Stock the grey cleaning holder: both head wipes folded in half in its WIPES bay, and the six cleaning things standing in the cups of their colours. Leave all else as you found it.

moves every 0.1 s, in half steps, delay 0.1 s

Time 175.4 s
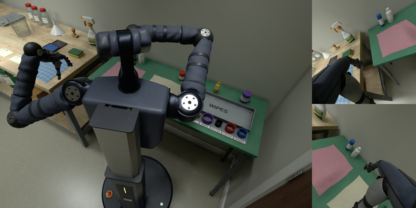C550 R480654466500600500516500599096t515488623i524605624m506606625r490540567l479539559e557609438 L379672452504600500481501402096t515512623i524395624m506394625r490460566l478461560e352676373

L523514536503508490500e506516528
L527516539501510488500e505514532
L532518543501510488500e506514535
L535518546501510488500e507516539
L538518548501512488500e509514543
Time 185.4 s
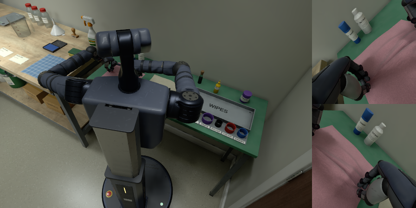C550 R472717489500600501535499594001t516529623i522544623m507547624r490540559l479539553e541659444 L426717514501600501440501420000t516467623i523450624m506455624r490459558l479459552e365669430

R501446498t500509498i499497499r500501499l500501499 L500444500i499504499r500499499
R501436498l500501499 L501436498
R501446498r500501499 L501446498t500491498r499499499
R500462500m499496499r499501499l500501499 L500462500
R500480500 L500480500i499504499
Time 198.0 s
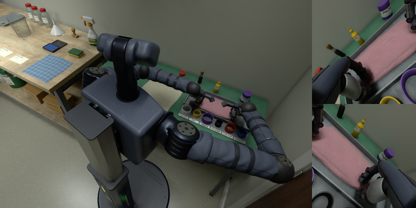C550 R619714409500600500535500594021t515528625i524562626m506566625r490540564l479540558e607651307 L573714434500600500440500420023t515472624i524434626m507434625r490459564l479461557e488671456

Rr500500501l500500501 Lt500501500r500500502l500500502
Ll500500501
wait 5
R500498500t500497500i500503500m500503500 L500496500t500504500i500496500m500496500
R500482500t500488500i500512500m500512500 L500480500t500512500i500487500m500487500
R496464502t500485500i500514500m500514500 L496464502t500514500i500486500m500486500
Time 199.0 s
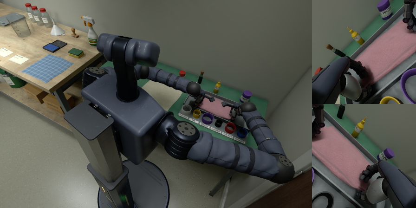C550 R619714409500600500535500594027t515526625i524568625m506568625r490540566l478539559e607651307 L573714434500600500440500420028t515475624i524432625m507432625r490460566l479461560e489671456

R481456508i500511500 L481456508
R462458519500502500500 L463458522
R436464533 L437468537500502500500e447486545
R414474544500502500500 L417476547e425488553
R404482551500502500500 L408484552
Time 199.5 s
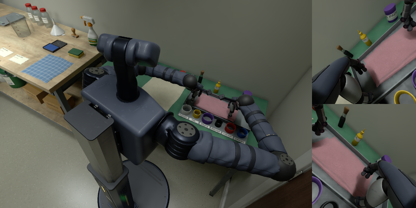C550 R611704413500600500536500593056t515511625i524582625m507582625r490540566l478539559e608649310 L565704438500600501440501420055t515489624i524418625m507418625r490460566l479461560e483668462

R404488551500502500500 L405488553499502502500
R403494549500502500500 L405492553499504502500
R403494549500502500500e502506585 L406494551e393490533
R402496550500502500500 L406498551500502500500e388486526
R402498550500502500500 L405498553500502500500e382486517
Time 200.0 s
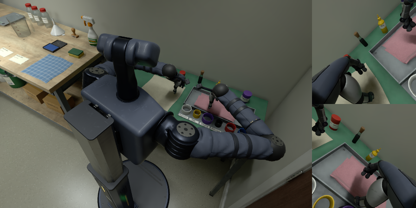C550 R585701426500600501538500593056t515511625i524582625m507582625r490540566l478539559e609651329 L540700453500600500438500421055t515489624i524418625m507418625r490460566l479461560e455666474

R402500547500502500500 L405500553500502500500e377484507
R403498549500504500500 L407498554500502500500
R405500550 L406500551
R403502549500502500500 L406502551500504500500
R409502545 L410502549
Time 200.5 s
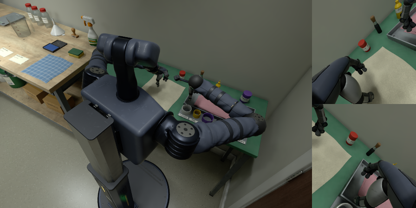C550 R559700440500600500540500592056t515511625i524582625m507582625r490540566l478539559e603654356 L514700467501600501437501423056t515489624i524418625m507418625r490460566l479461560e422661475

R417502541501502498500 L419502545
R437500532 L440502534
R458500521 L461500523500502500500
R481502511 L481500511
hold
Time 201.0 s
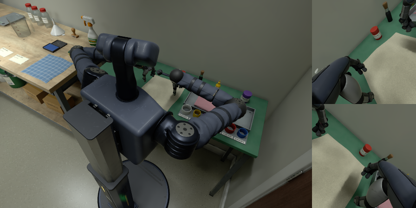C550 R539701450501600501542499591056t515511625i524582625m507582625r490540566l478539559e592656376 L495701477501600501435501424056t515489624i524418625m507418625r490460566l479461560e398654467

R501500498 L500500500
hold
hold
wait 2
L498500499
hold
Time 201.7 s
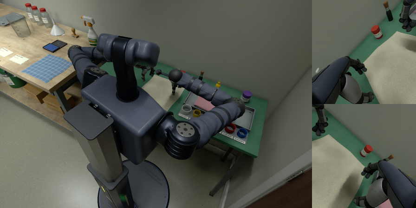C550 R538701450501600501541499591056t515511625i524582625m507582625r490540566l478539559e592656376 L494701478501600501435501424056t515489624i524418625m507418625r490460566l479461560e397653466

hold
hold
R500514500 L502514501
R502530501 L503530500
R502546501500502500500 L503544500
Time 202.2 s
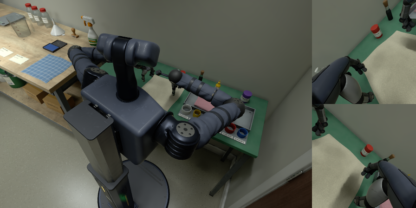C550 R538703450501600501541499591056t515511625i524582625m507582625r490540566l478539559e592656376 L494703478501600501435501424056t515489624i524418625m507418625r490460566l479461560e396654466

R502554501 L502552501
R499550502 L500550500e503510500
R498540499 L500540500
R498530499 L500530500
R501522498 L501522498
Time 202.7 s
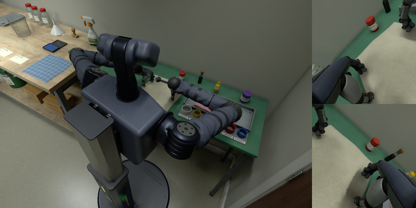C550 R538715450501600501542499591056t515511625i524582625m507582625r490540566l478539559e590662375 L494715478501600501435501424056t515489624i524418625m507418625r490460566l479461560e397657466

R500512500 L501512498
hold
L500506500
hold
Rt501501500 Lm500499500
R500504500 L500504500t501500500
R500502500t500505500i500496500m500496500 L500502500t501494500i500504500m500504500
Ri500495500m500495500 Li500505500m500505500
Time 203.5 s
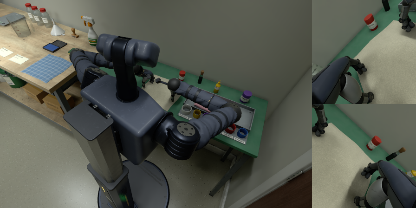C550 R538717450501600501542499591056t515511625i524582625m507582625r490540566l478539559e590664375 L495717478501600501435501424056t514489624i524418625m506418625r490460566l479461560e398658466

Ri500495500m500495500 Li500505500
Ri500495500m500495500 Li500505500m500505500
R502502501t501505500i500495500m500495500 Li500505500m500505500
Ri500495500m500495500 Lt501495500i500505500m500505500
Rt501500500i500495500m500495500 Lt501500500i500506500m500505500
